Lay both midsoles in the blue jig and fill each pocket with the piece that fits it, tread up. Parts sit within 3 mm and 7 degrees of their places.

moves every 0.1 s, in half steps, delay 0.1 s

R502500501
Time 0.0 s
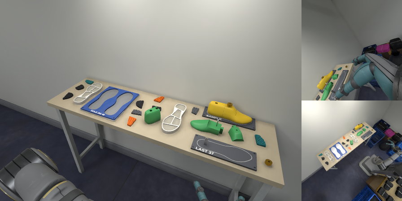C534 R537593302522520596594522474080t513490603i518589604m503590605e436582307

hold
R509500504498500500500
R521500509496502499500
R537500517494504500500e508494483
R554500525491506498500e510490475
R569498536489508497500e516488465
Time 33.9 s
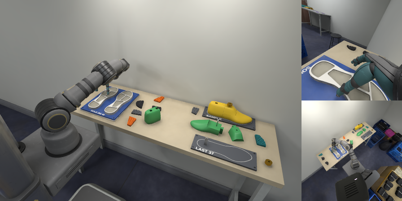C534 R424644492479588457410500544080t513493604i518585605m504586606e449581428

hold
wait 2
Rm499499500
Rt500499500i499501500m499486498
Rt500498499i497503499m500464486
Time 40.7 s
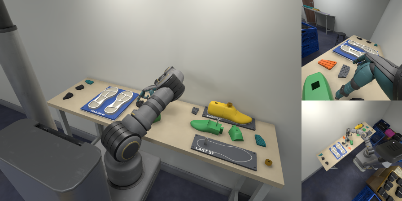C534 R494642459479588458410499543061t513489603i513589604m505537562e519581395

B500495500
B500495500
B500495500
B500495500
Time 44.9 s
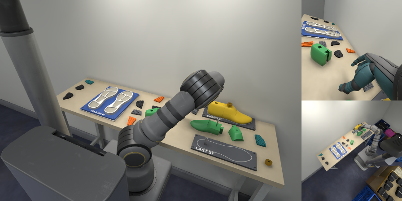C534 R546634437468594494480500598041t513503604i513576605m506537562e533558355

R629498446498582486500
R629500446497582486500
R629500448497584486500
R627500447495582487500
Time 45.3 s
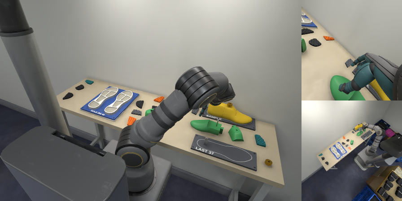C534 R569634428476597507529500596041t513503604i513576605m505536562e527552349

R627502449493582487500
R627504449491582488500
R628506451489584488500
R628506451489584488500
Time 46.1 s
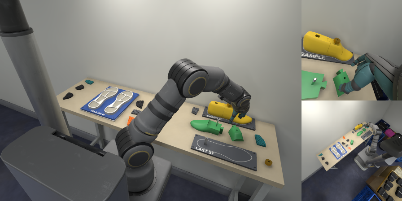C534 R608637412494599510592502538041t513503604i513576605m505536562e526555366

R629530456484582494500
R620546459484576496500
R605560465487566497500
R575568477489548499500
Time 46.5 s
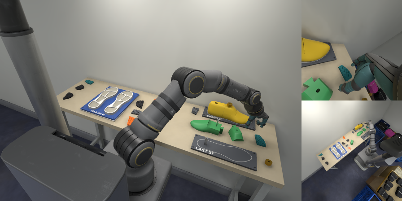C534 R628641405499600504600501497041t513503604i513576605m505536562e533571380

R546568486491530498500
R521550495
R508530498498506499500
hold
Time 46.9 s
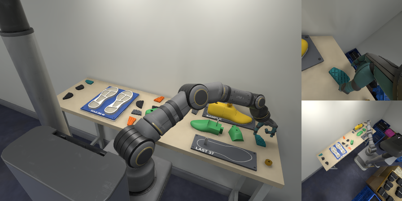C534 R636650402500600500598501480041t513503604i513576605m505536562e537582382

hold
hold
hold
hold
R496516501500502500500
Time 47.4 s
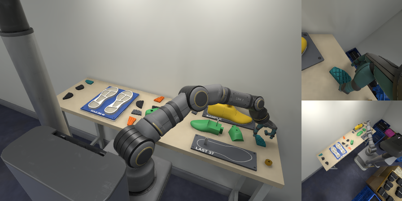C534 R636652402500600500598500479041t513503604i513576605m505536562e537583382

R494530501
R494540501
R498538500
R500528500
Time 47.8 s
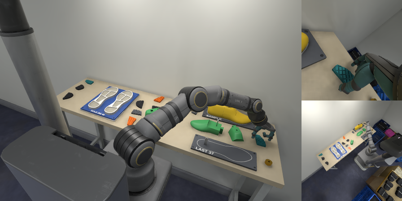C534 R635656402500600500598500478041t513503604i513576605m505536562e537585383

R500520500
R500512500
hold
hold
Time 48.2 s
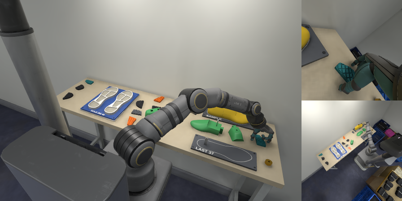C534 R635659402500600500598500478041t513503604i513576605m505536562e538587383

hold
R500500500t500505500i500495500
R500498500
R500496500i500494500
Rt500504500i500494500
R500496500t500504500i500494500
Ri500495500
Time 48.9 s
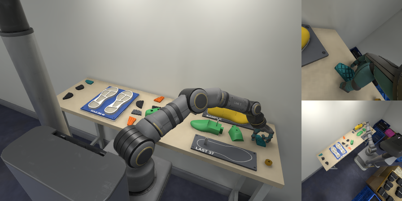C534 R635659402500600500598500478032t513508604i513569605m505536562e538587383

Rt500504500i500495500
Rt500504500i500495500
Rt500504500i500495500
Rt500504500i500495500
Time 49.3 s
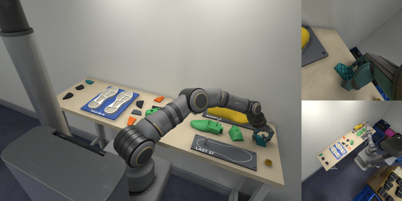C534 R635658402500600500598500478026t513512604i513564605m505536562e538586383

Rt500504500i500495500
Rt500499500i500499500
Rt500504499i500496499
Rt501508499i501492498m500500498
R500494500t501512499i501490498m501500497
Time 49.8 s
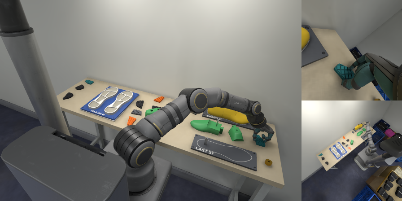C534 R635658402500600500598500478021t513514604i513560605m505536562e538586383

R500474500
R500448500t500511498i501490498m500500497
R498414500i501489498m500500497
R498390500
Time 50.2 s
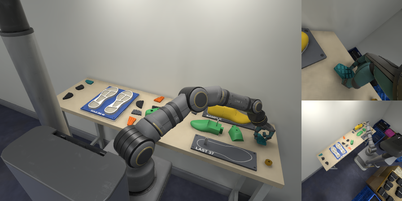C534 R635654402500600500598500478020t513516604i513560605m505537559e538585383

R498380500m500500497
R500388500
R500420498498502500500
Rm500500498
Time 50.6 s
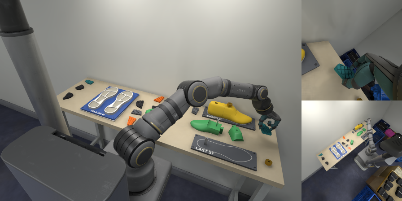C534 R635636402500600500598500478020t513515604i513560605m505537555e535577381

R500480500
R500494500500500500500
Rm500501499
R500500500
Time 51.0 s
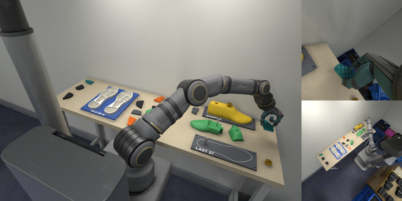C534 R635633402500600500597500478020t513515604i513560605m505537554e535576381

hold
B500507500
B500520500
B500535500
B500548500
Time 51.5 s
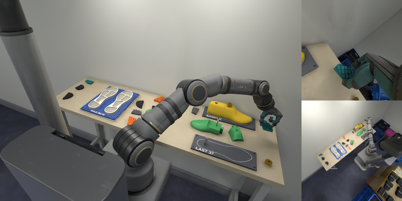C534 R632634404500600500597500478021t513516604i513560605m505538553e529576384

B500558500
B499565499
B499567499
B499565500
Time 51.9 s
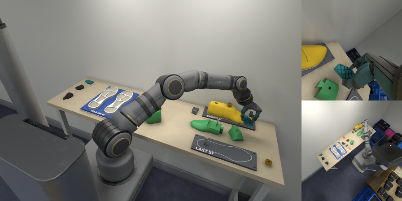C534 R610634414500600500597500478021t513516604i513560605m505538553e507576394

B500559500
B500551500
B500539499
B500524500
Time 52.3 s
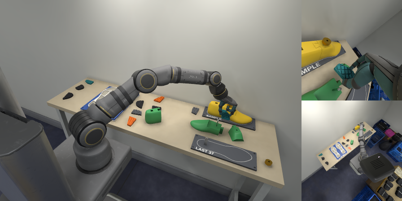C534 R591633423500600500597500477021t513515604i513560605m505538553e492576401

hold
hold
hold
hold
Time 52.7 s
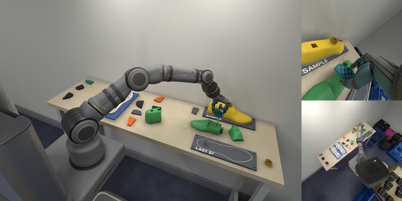C534 R586634425500600500597500477021t513515604i513560605m505538553e486576404

hold
hold
hold
R480506509500486500500
R456510522500472500500
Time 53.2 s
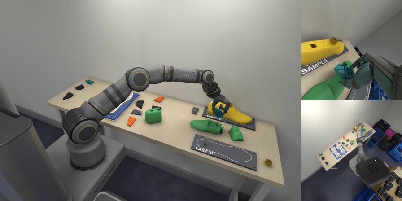C534 R586634425500600500597500478021t513515604i513560605m505538553e486576404

R425514538500452500500
R399512551500438500500
R381510560500426500500
R372506564500420500500
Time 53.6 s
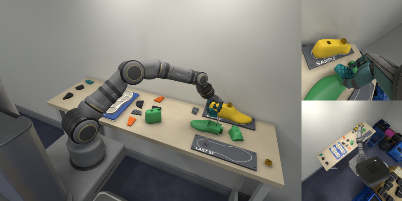C534 R578635429500600500600500497021t513515604i513560605m505538553e480567403

R369504567500416500500
R369504567500416502500
R369502567500416502500
R369502567500416502500
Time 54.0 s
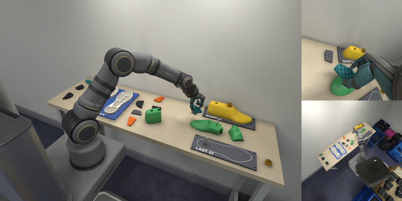C534 R558637439500600500592500538021t513515604i513560605m505538553e472555395

R369500567500416500500
R369500567500416500500
R370500566500416500500
R370500566500416502500
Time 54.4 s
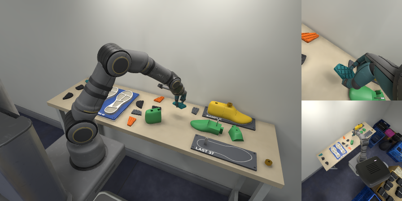C534 R538637450501600500567500574021t513515604i513560605m505538553e471550386

R370500566500414502500
R370500566501414504500
R370500566500416502500
R370502566501416504500
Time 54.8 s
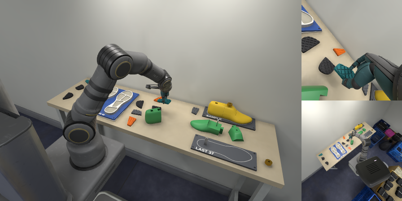C534 R516637461501600499522500597021t513515604i513560605m505538553e474550380

R370502566500416502500
R370502566500416502500
R370504566500416502500
R370504566500416502500
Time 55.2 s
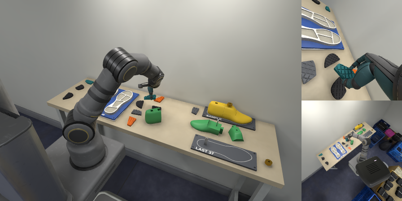C534 R496638471501600500478500598021t513515604i513560605m505538553e478554384

R370506564500416502500
R370508564500416502500
R370512564500416500500
R370516566500418500500
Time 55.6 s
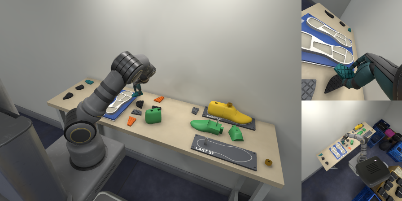C534 R478638480500600500443500582021t513516604i513560605m505538553e480559391

R376526563500422500500
R388538556500430500500
R417548540500448500500
R447552526500466500500
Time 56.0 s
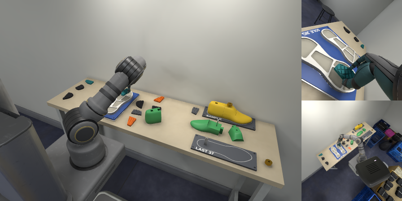C534 R457643491500600500412500547021t513516604i513560605m505538553e479572409

R474540513
R491524504
hold
hold
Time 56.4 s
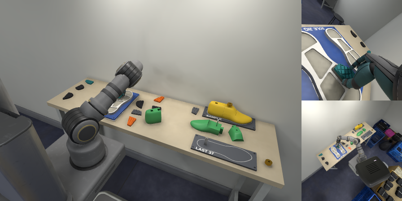C534 R452649493500600499407500537021t513516604i513560605m505538553e478576413

hold
hold
Rt501511499
R500498500
hold
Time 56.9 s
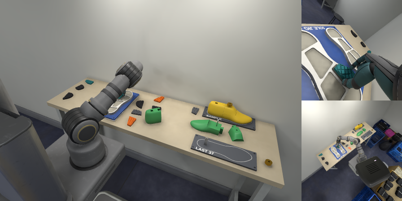C534 R452649493500600500407500537021t513515604i513560605m505538553e478576413

hold
R500502498501500504500
R498506499501500506500
R497510497
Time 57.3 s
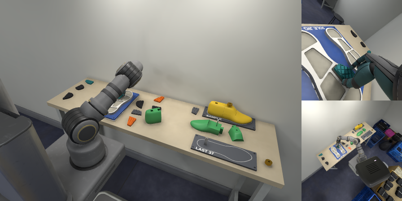C534 R452649493500600500407500537020t513516605i513560605m505538553e478576413

R498510499
R500512498
R502512500
hold
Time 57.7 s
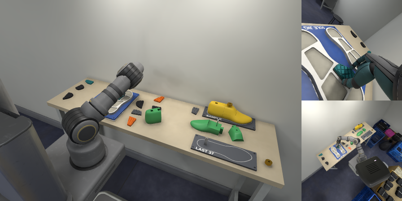C534 R451651493498600500407498537020t513516605i513560605m505538553e479577413

hold
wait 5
R500504500499500502500t501505499i501495499
R500504500497500503500t500499500i500499500
Ri500501500
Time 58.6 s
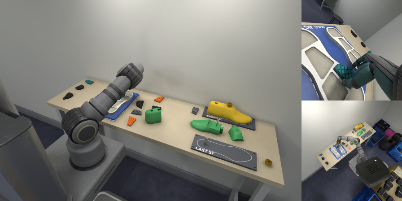C534 R451651493498600500407498538021t513515605i513561605m505538553e479578413

Rt500498500i500502500
R502502500t500498500i500502500
Rt500497500i500503500
R502496500t500491500i500508500m500499503
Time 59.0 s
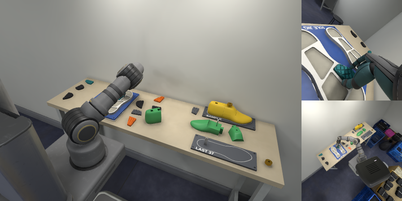C534 R451651493497600499407498538024t513514604i513563605m505538553e479578413

R501488498498500500500t500486500i500513500m500500505
R508472492496500501500t500481499i500516500m500500505
R516458481490500502500t500489500m500500505
R539456459481498507500t500496500m500500504
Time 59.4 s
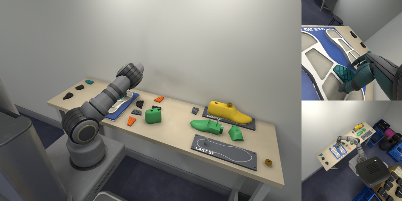C534 R452649492497600497407498538049t512496604i513579606m505537559e479577413

R560464435468498512500m500500504
R579478416458498515500m500500502
R589488405453498516500t500501500
R594500399451496517500
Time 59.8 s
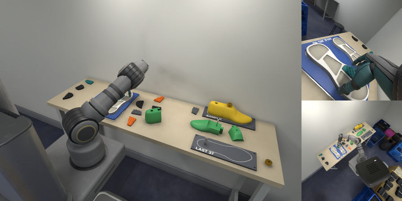C534 R460644483491598482407498537049t513497605i513581605m505537562e481576410

R594508399451496517500
R589520403453496516500
R579530414456496515500
R559540433466496511500
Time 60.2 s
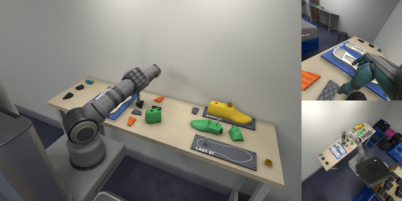C534 R474645467483589459407499536049t513498605i513581605m505537562e485580409

R540544455477498506500
R521534476
R510520489494500501500
hold
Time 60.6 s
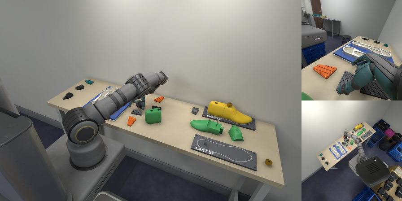C534 R480651459480583447406500535049t513498605i513581605m505537562e487588409

hold
hold
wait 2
R502518500t500504500i500495500
R501536498
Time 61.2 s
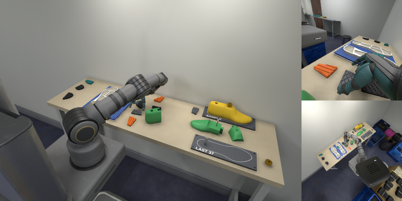C534 R480652459480582447406500535048t513498605i513581605m505537562e487588410

R501544498t500504500
R501538498t500504500i500496500
Rt500504500i500495500
Rt500504500
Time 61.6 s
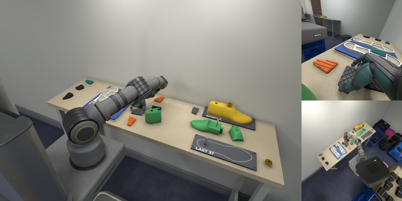C534 R481658459480582447406500535040t513503605i513575605m505537562e487591410

Rt500503500i500501500
Rt500502500i500497500
Rt500505500i500492500m500500499
R500500500t500509500i501487500m500500497
Rt500510500i501489500
Rt500511500i501488500m500500497
R500496500500502500500m500500497
R500476500
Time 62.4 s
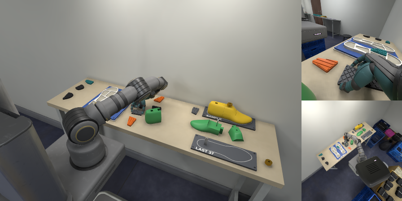C534 R481658459480582447406500535036t513505605i513571606m505537559e487592411

R499452502500508500500m500500497
R493430512500524500500
R487424522500546500500
R479434532500564500500t501512500i500490499m500500498e515438447
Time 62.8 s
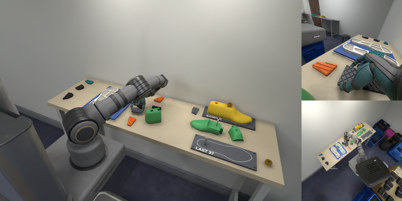C534 R480653459478582448408500538036t512505605i513571606m505537556e487588409

R476452537500576500500
R475468539500580500500
R473480540500582502500m500501498
R473488540500582502500
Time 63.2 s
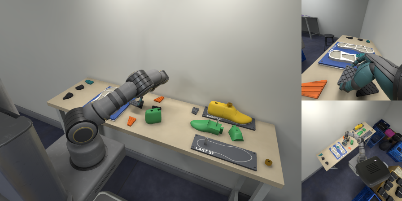C534 R476644466460583461431500572036t513505605i512571605m505537554e489576398

R473492540500582502500
R473494540500582500500
R473496538500584500500
R471498539500584500500
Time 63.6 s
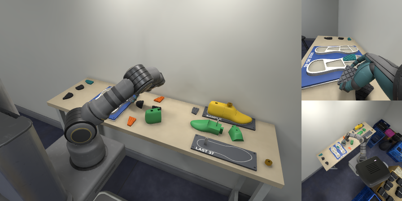C534 R471643473446582481467500594037t513505605i512571605m505538552e488568391

R469500539500584500500
R471504539500582500500
R471506539501582498500
R470512537501578498500
